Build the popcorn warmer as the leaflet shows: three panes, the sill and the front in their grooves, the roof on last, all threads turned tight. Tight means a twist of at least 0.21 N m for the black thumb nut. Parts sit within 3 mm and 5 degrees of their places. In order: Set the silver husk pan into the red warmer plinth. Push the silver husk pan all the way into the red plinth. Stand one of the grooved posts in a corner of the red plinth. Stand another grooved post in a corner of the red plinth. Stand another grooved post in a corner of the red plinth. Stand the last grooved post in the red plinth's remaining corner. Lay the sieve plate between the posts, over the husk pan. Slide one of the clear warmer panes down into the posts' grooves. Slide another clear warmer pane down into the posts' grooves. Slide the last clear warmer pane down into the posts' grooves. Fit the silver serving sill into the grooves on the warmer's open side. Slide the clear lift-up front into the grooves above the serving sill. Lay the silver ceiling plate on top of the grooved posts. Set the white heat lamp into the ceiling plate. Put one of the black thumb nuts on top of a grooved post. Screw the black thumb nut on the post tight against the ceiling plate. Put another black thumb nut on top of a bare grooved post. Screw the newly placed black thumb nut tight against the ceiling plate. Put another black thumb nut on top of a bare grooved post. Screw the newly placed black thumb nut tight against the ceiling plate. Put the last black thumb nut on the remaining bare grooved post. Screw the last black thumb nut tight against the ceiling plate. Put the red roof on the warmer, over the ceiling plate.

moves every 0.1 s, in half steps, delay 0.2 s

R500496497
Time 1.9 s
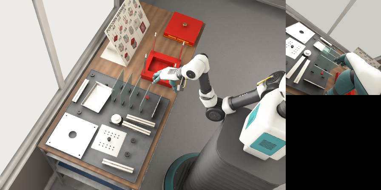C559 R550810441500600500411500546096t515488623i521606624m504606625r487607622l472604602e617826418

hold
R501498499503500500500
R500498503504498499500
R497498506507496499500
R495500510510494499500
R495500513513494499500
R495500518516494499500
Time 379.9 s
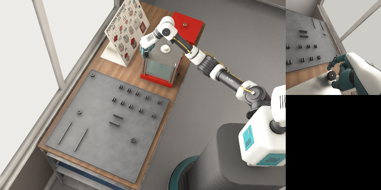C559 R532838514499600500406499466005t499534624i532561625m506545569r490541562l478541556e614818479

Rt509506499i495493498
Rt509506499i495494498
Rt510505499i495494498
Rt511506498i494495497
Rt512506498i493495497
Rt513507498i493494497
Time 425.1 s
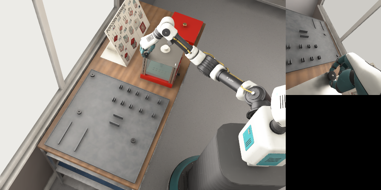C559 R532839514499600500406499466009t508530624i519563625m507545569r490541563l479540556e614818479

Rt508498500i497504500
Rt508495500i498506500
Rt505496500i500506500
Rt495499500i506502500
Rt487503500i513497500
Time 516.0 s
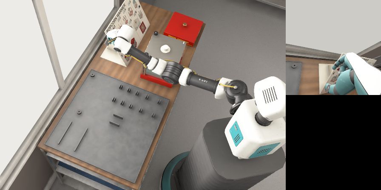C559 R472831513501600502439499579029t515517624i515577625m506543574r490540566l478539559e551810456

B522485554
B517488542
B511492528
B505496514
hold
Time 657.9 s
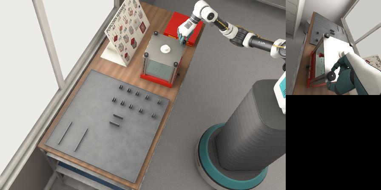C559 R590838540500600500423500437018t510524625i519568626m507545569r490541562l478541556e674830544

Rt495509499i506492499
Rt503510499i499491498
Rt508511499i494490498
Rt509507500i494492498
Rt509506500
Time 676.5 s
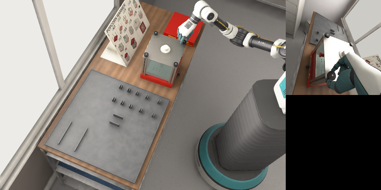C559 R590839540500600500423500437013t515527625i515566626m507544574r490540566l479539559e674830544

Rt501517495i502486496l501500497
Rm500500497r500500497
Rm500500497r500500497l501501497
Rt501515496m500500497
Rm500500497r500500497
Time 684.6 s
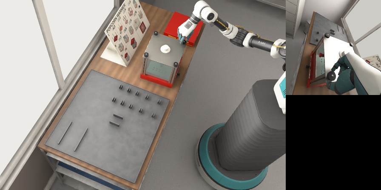C559 R590839540500600500423500436017t512525625i519569625m507544570r490541562l479541556e674830544

Rt497510499i503491499
Rt507513498i496488497
Rt512515498i492485496
Rt513509499i493489496
Rt513508499
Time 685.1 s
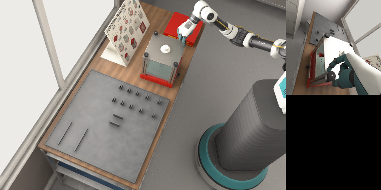C559 R590839540500600500423500437001t501535624i529558625m507544570r490541562l479541556e674830544

Rt513509498
Rt513511497i495489495
Rt513512496i494489495
Rt513513496i493488495
Rt513514495
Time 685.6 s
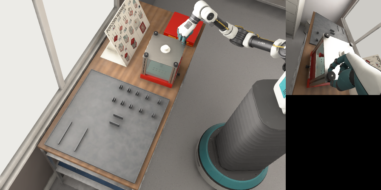C559 R589839540500600500423500436006t505532625i526560625m507544570r490541562l479541556e674830544

Rt512515495i496486495
Ri497486495
Rt504500500i496502500
Rt502497500i498504500
Rt501496500i500505500
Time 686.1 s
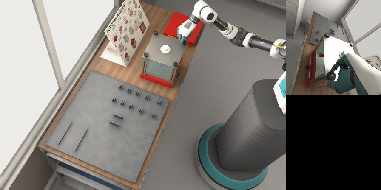C559 R589839540500600500423500436011t514528625i516563625m507544570r490541562l479541556e674830544

Rt497497500i503503500
Rt490500500i509500500
Rt486505500i514496500
Rt486508500i513493500
Rt493509499i507492499
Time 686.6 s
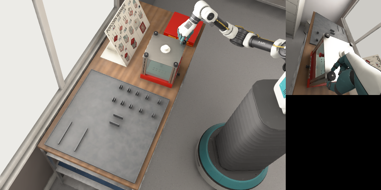C559 R590839540500600500423500437017t509525625i521568626m507544570r490541562l479541556e674830544

Rt503512499i499489498
Rt511514498i493486496
Rt512514498i492486496
Rt513509499i494489496
Rt513509499i494490496
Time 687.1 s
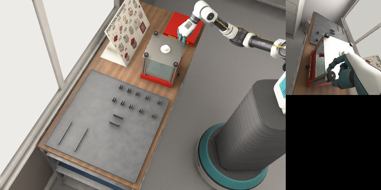C559 R590839540500600500423500437001t501535624i529558625m507544570r490541562l479541556e674830544

Rt514509498
Rt514510497i493489495
Rt514512496
Rt514513496i494488495
Rt513515495i495487495
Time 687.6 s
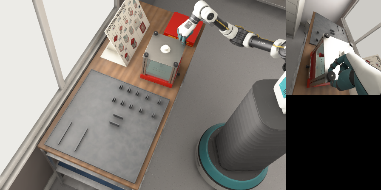C559 R590839540500600500423500436007t505531625i524561626m507544570r490541562l479541556e674830544

Rt513516495
Ri498486495
Rt506498500i497503500
Rt505495500i498506500
Rt502496500i500505500
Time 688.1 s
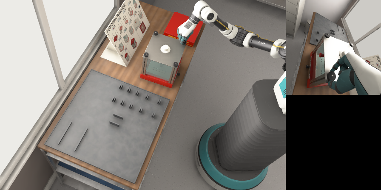C559 R590839540500600500423500436011t510528624i517563625m507544570r490541562l479541556e674830544

Rt494498500i506502500
Rt488503500i512498500
Rt485507500i514494500
Rt490509500i510492500
Rt499510500i502490499
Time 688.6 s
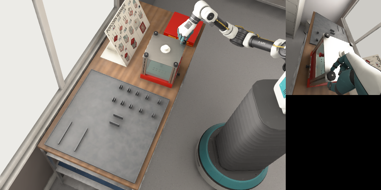C559 R590839540500600500423500437015t505526625i524567626m507544570r490541562l479541556e674830544

Rt509513499i495487497
Rt512515498i492485495
Rt513509499i494489496
Ri494490496
Rt514509498i494490496
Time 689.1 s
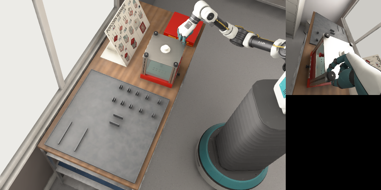C559 R590839540500600500423500436001t501535625i528558625m507544570r490541562l479541556e674830544

Rt514510497i493490495
Rt515511497i493489495
Rt515512496i493489495
Rt516513496
Ri496487495
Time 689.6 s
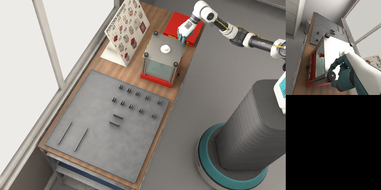C559 R590839540500600500423500436006t503532624i523561625m507544570r490541562l479541556e674830544

hold
Rt511498501i496503500
Rt510495500i497506500
Rt509495500i498506500
Rt500498500i504503500
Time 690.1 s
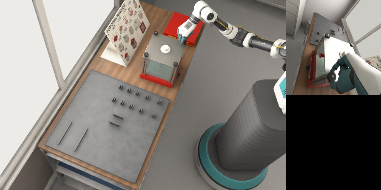C559 R590839540500600500423500436012t508528624i517565625m507544570r490541562l479541556e674830544

Rt490501500i510499500
Rt486505500i514495500
Rt487508500i512493500
Rt495509500i505492499
Rt504512500i497488498
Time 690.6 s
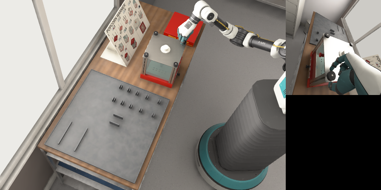C559 R590839540500600500423500437013t503527624i528566625m507544570r490541562l479541556e674830544

Rt511515498i492485496
Rt514510499
Ri494489496
Rt513510498i494489495
Rt513511497
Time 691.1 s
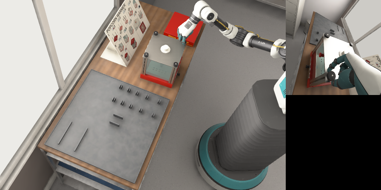C559 R590839540500600500423500437004t502533625i528559626m507544570r490541562l479541556e674830544

Rt514511497i493489495
Rt515512496
Rt515513496i493488495
Rt515514496
Rt515514496i496487495
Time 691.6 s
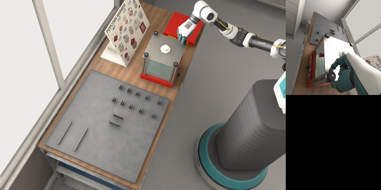C559 R590839540500600500423500436007t504531624i522562625m507544570r490541562l479541556e674830544

Rt512514496
Rt511508498i498493497
Rt511498501i498503500
Rt511494501i499507500
Ri499505500
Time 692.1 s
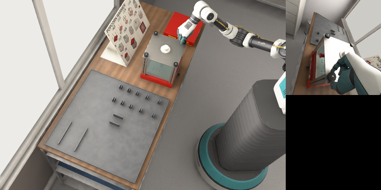C559 R590839540500600500423500436011t507529623i516565625m507544570r490541562l479541556e674830544

hold
hold
hold
hold
Rm499500502r500500502l500499501
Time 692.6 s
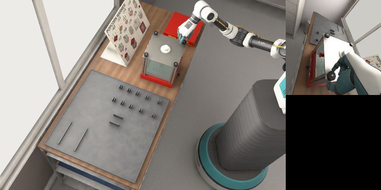C559 R590839540500600500423500437018t515524624i515569625m507544570r490541562l479541556e674830544

Rl500500502
Rr500500502l500500502
Rm500500502r500500502l500500502
R501498499t500502500i500499500m500499503r500499502l500499502
Rt500505500i500496500
hold
Rt500504500i500496500
Rt499499500i500496500
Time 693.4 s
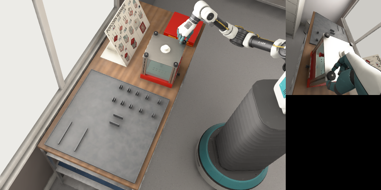C559 R590839540500600500423500437014t515526624i515568625m506543574r490540566l478539560e674830544

Rt500498500i500498500
Rt500509498i501492498m500500499r500500499l501500499
Rt502522493i503480493m500500497r500500497l501500497
Rt503533487i505471487
R503496497500512500500i505471487m500500497r500500497
R502496496500528500500t502531488i505471487m500500497r500500497l501500498
R503496494500536500500m500500497l501500498
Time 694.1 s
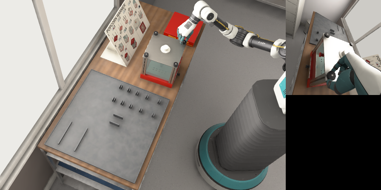C559 R589839541500600500422500437010t516529624i517564625m506543571r490540563l479539557e675830544

R503496494501538501500m500500497r500500497l500500498
R503496497501538501500t505531488m500500497r500500497l500500498
R501494499500538500500
R501494499500534500500t510530488i504472488m500500497r500501497l500501498
R500496500500530500500
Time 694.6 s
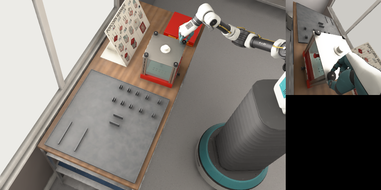C559 R590839540500600500406500465009t510529623i517563625m506543567r490540559l479539554e679833545

R501496499500528500500
R503496500500526500500t513531488m500501498r500501499l500501499
R503496500503524500500
R503496500503524500500t515531488i504474489r500501499l500501499
R504496499500520500500
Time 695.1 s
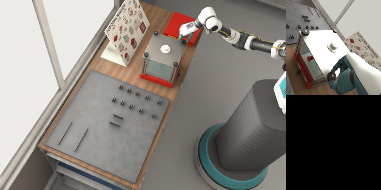C559 R589839540500600499400500490009t508529623i516563624m506544563r490541557l478541552e679837542

R504496499500514500500t516532487m500501500r499501499
R503496497500508500500t516531487i501473487r499502499
R502496496501508499500
R502496496501508499500t518530487r500501500
R503496497500508500500
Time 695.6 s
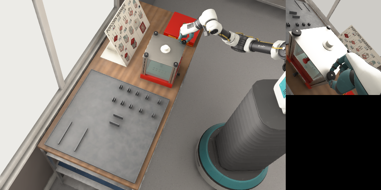C559 R590839541500600500400500504009t509530623i519563625m506545563r490543556l478542551e677839539

Rt520531486i502473488
R501496499500498500500
hold
Ri504475489
hold
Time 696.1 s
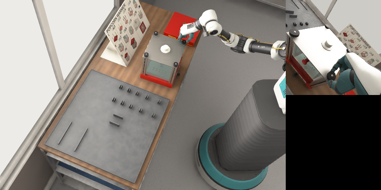C559 R589839540500600500400500505011t513528624i515563624m506545563r490543556l478542551e677839539

hold
Rt509522493i500481493
R502496493t501505499i499495499
Rt499498500i499501500
Rt500497500i500503500
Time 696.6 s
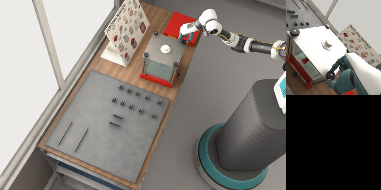C559 R589839541500600500400500505011t515528624i517563625m506545563r490543556l478542551e677839539

Rt502492500i500507500m500500501r500499501l500500501
Ri499509500m500499505r500498503l501498503
Rt501495500i498506500m500500506r500497505l501498505
Rt500499500i498502500m500500506r500498506l500499503
Rt500501500m500500506r500500504l500500502
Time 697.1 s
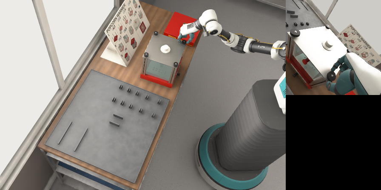C559 R589839540500600500400500506023t515520624i517572625m506544566r490542558l478540553e677839539

Rm500499505r500500502l500500502
Rr500500502
R501494499r500500502
R501490499m500500501r500500502l500500502
R503478503500502500500r500500502
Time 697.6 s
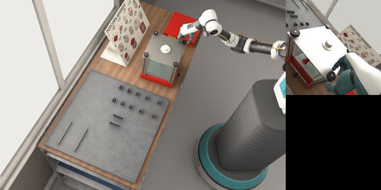C559 R589839540500600500400500506023t515521624i515572625m506544573r490540564l478540557e677839539

R507468513500506500500t500496500i500505500
R510464537500514500500l501500501
R516468564501522501500t500496500
R524484590500532500500
R528500608500538500500
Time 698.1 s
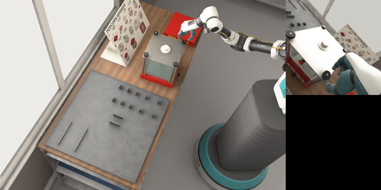C559 R591833546500600500401500513028t515518624i515577625m506544574r490540566l478540559e678834544

R528516617500540500500
R528528614501540501500
R526542610501538501500
R525550605501536501500
R525560605501536499500
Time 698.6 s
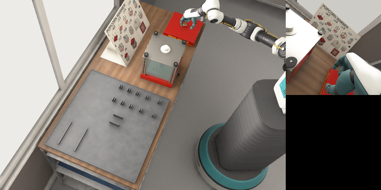C559 R597837575500600500411500545029t515516624i515577625m506544574r490540566l479540559e694822558

R525566600501536499500
R524576596501536501500
R523578591501532501500
R522576581503528500500
R518566566501524499500
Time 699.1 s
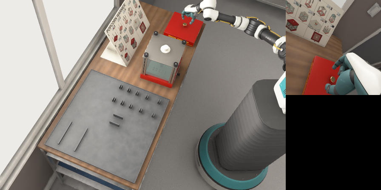C559 R604855602500600500430500571029t515516624i515577625m506544574r490540566l479540559e696825557

R511546544501518499500
R506526524503510500500
R503510506
hold
hold
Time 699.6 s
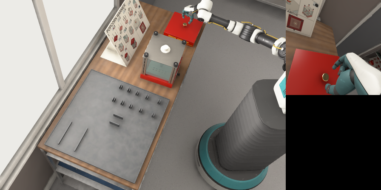C559 R607869616500600500442500582029t515516624i515577625m506544574r490540566l479540559e690829553

R502496496500500500500
hold
R501500499
R499508499
R499520499
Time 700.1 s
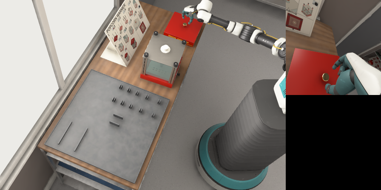C559 R607869616500600500442500582029t515516624i515577625m506544574r490540566l479540559e690830553

R500532497
R500538497
R500538497500498500500
R503530497
R503518497
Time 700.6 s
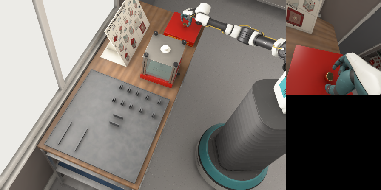C559 R606878616500600500442500581029t515516624i515577625m506544574r490540566l479540559e687833549

R503508497
hold
hold
Rt500506500i500496500
hold
Ri500496500
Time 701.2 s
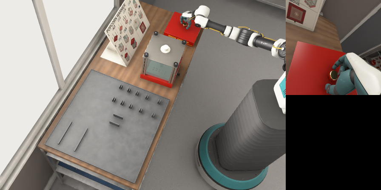C559 R606881616500600500442500581029t515517624i515577625m506544574r490540566l479540559e686834549

R503496497t500504500i500496500
Rt500503500i500496500
Rt500503500i500496500
Rt500503500i500496500
Rt500503500i500496500
